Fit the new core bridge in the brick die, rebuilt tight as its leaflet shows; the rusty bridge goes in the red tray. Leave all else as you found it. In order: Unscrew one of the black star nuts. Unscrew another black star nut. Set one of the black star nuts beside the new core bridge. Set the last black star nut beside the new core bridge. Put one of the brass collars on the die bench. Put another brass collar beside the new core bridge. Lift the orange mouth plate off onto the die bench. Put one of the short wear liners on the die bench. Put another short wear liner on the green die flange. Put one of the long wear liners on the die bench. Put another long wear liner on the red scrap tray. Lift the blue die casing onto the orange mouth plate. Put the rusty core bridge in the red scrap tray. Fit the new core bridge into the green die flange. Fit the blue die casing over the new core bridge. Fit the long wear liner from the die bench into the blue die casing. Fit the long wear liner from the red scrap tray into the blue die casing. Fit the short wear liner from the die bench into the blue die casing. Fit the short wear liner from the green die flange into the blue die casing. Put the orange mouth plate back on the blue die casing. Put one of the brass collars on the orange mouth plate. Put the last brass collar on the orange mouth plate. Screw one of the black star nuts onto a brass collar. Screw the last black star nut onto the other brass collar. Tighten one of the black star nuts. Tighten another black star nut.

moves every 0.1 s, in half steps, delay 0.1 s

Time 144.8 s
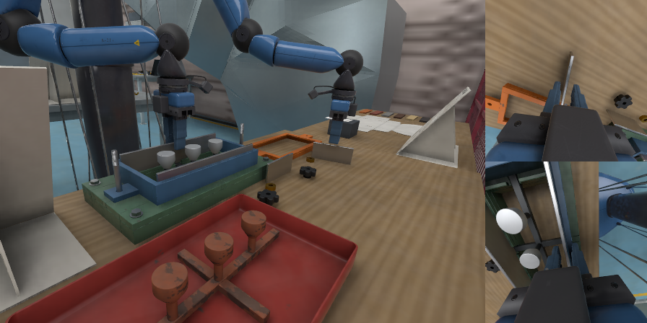C521 R461548399500600500423500563024e381489397 L575553445500600500459500409024e501477471

R498490501
R498474501
R507464500
R521462502
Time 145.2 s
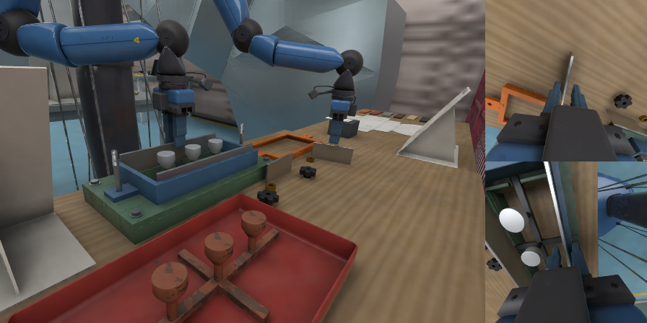C521 R460545399500600500423500563024e381489397 L575553445500600500459500409024e501477471

R546472507
R575490509
R593502510
R600506513
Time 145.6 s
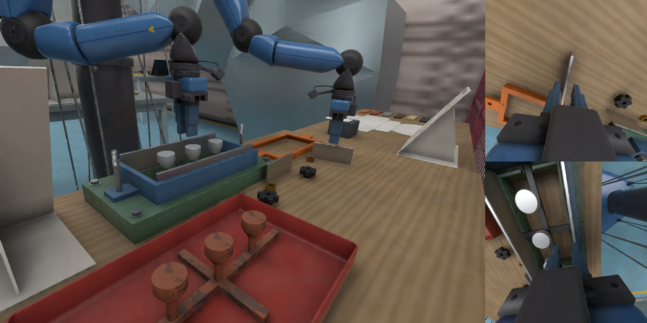C521 R473541401500600500423500563024e396490397 L575553445500600500459500409024e501477471

R600504513
R598502511
R598500511
R600498513
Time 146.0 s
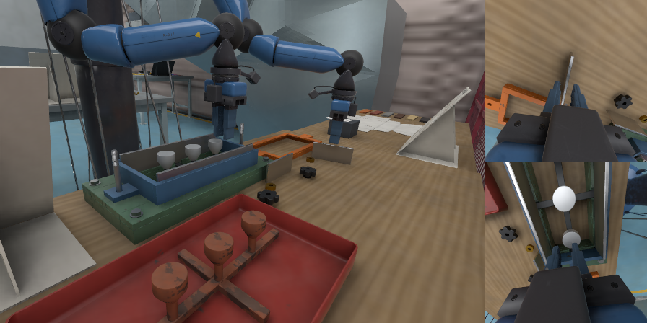C521 R495542404499600500423500563024e418487399 L575553445500600500459500409024e501477471

R597502513
R596510511
R586526511
R575544509
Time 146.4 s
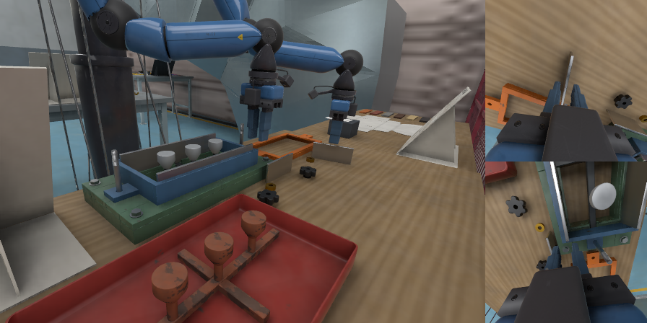C521 R516544407499600500423500563024e439479401 L575553445500600500459500409024e501477471

R556546507
R537534504
R520520503
hold
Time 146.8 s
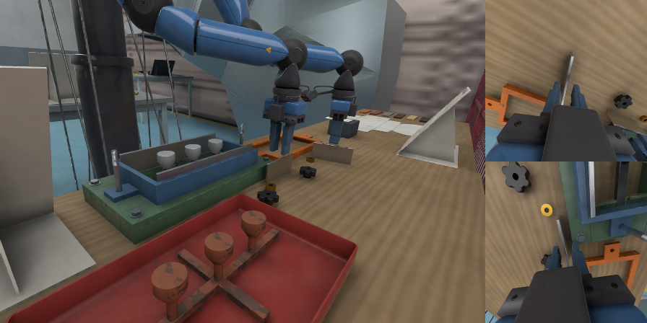C521 R527552408499600500423499563024e452471402 L575553445500600500459500409024e501477471

R500500500
hold
hold
R500518500500498500500 L498516501
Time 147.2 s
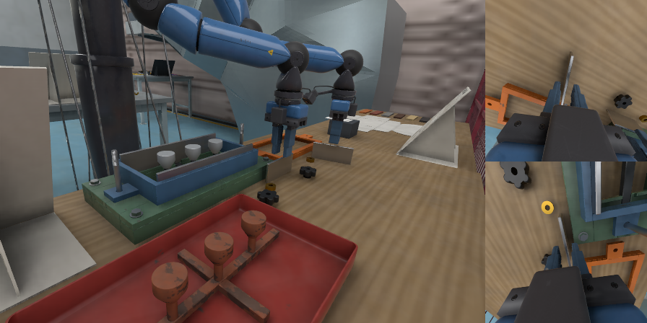C521 R528553408500600500423500563024e451471402 L575553445500600500459500409024e501477471

R500532500 L498530501
R500526500500498497500 L498526501
R500512500 L500514500
R499504498500500500500
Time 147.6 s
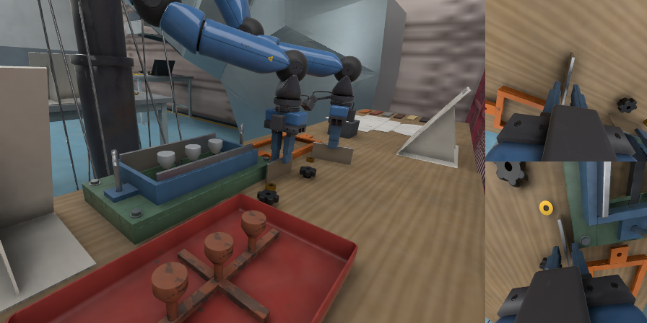C521 R528558408501600500422501562024e453470402 L575558446500600500459500409024e502476471

hold
hold
R501500502500500500476 L498500501500500500476
R501500502
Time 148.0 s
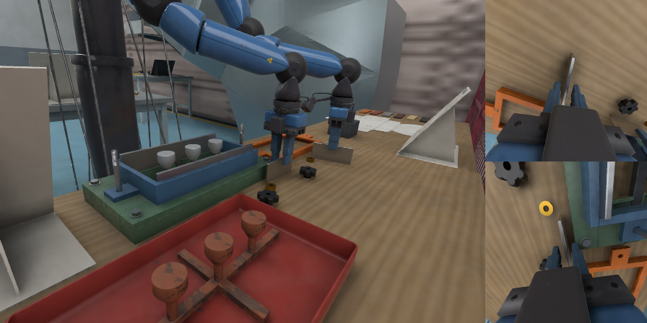C521 R528558408500600500422500562024e454470402 L575558446500600500459500409024e502476471

hold
hold
L499498498
hold
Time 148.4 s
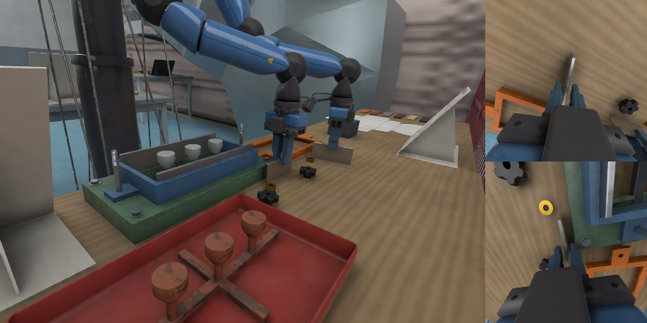C521 R528558408500600500422500562006e454470402 L575558446500600500459500409007e502477471

hold
hold
R499496498
R496480498500498500500
R492458496500496500500 L500496500
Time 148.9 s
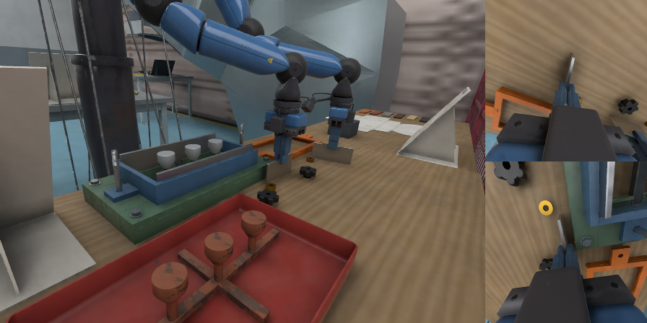C521 R528558408500600500422500562006e452471402 L575558446500600500459500409006e502477471

R478436489500488500500 L496486498
R461420479500480500500 L490472490
R441420468500472500500 L471468466
R429426462500466500500 L453466443
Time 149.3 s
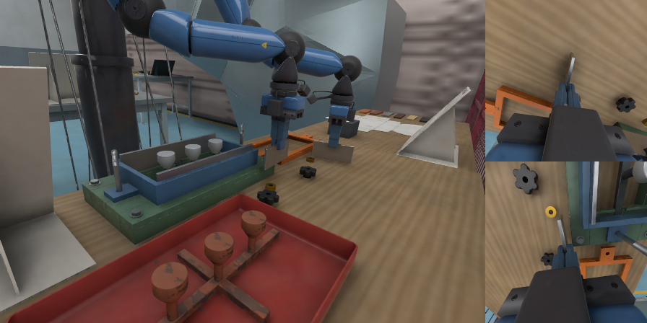C521 R522543404501600500415501553006e439479399 L574555444500600500459500409006e499478470

R424436458500462500500 L438468429
R424448458500462503500 L428470426
R424472458500462503500 L421474429
R427492459498462501500 L418472435
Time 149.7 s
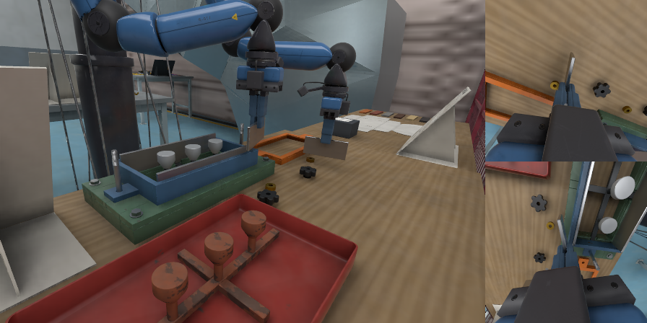C521 R506531395501600500404501527006e425486396 L559548428500600500459500409006e489482467

R425502460498462501500 L413470442
R425500460498462501500 L409470447500502500500
R425500460500462500500 L403470456
R424500458500462500500 L400470465
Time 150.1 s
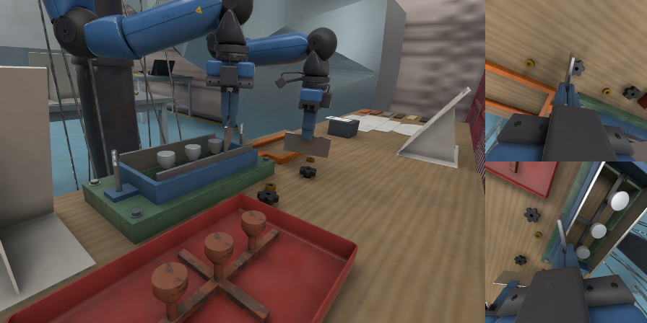C521 R490531386500600500400500498006e410489395 L540542415500600500458501409006e478486467

R425500460498462501500 L398468474
R425498460498462501500 L396468480
R425496460501462502500 L397466489498502501500
R426494461501462502500 L396466498
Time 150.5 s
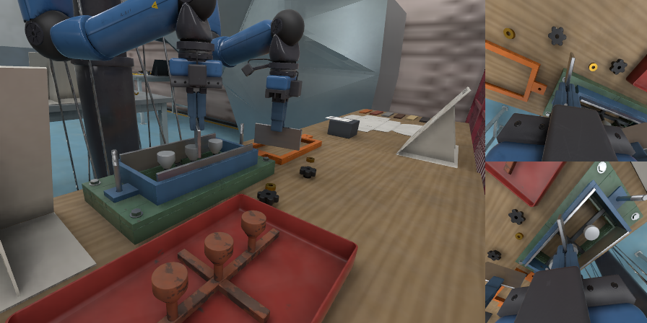C521 R473531376501600500405501469006e396490397 L518535409501600500458501409006e467488472

R429496462498464501500 L397478504
R432500462498466501500 L401492509
R448506471498472501500 L424500510
R465510481498482501500 L450502508
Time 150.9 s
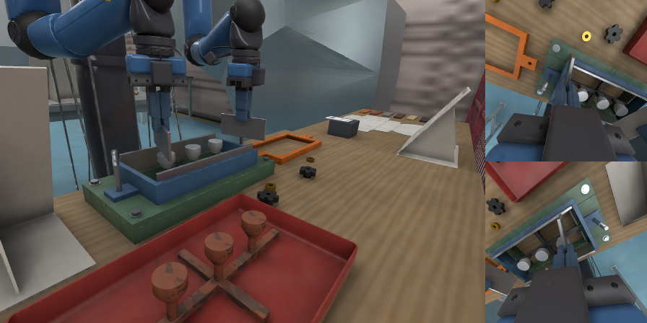C521 R458531368500600500416500445006e387489402 L496532410501600500457500410006e460490480

R483508490500492500500 L476502504
R498502497500498500500
hold
hold
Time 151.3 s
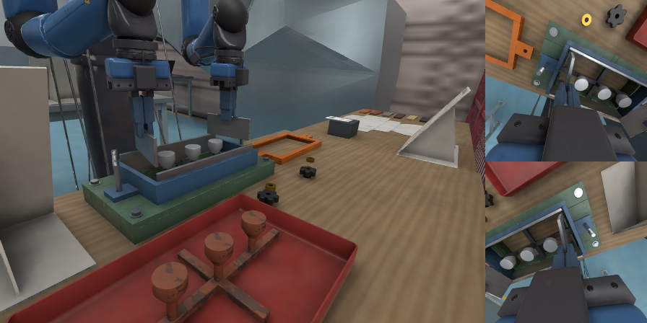C521 R455533366500600500420500440006e386489403 L491532410500600500457500409006e459490482

R498502501503500500500 L497514500
R497506500505500504500 L497528502501502502500
R499506498506500505500 L502528506501508502500
R502506499506500505500 L509520509500516500500
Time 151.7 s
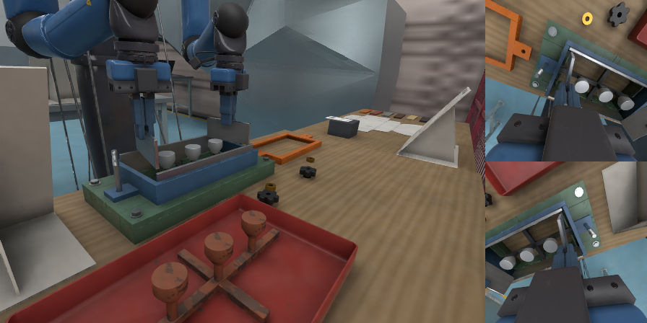C521 R455534366498600503420500440006e388490402 L491537411499600500456500410006e459490482

R500504500 L511518512500520500500
R500504500 L509518513500522500500
R498512501 L508518514499522498500
R498520501500498500500 L508518511499520498500
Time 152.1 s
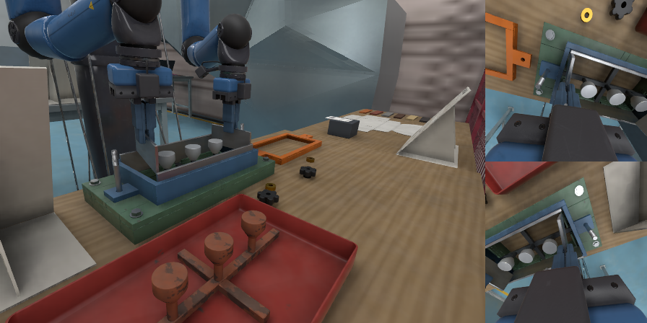C521 R455536365496600505420500440006e389490402 L494541413499600500443500418006e458490485

R495522496500490500500 L505518507502512499500
R491520491500484500500 L501518502
R490518490500480500500 L500516500500500500500
R490518490500478500500 L500512500
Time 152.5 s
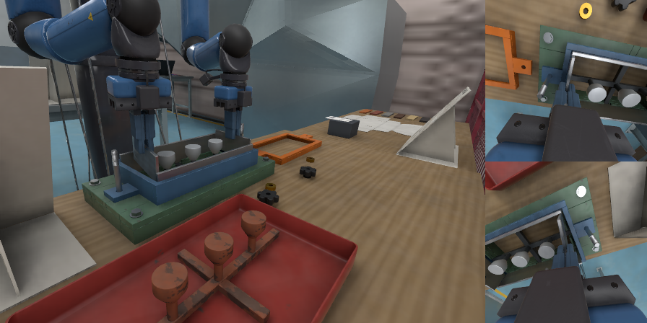C521 R454541364496600505425500433006e388490402 L494546414500600501437501422006e458490485

R490518490500478500500 L498508501
R490518490500480500500 L497506500
R493518493
R499518498
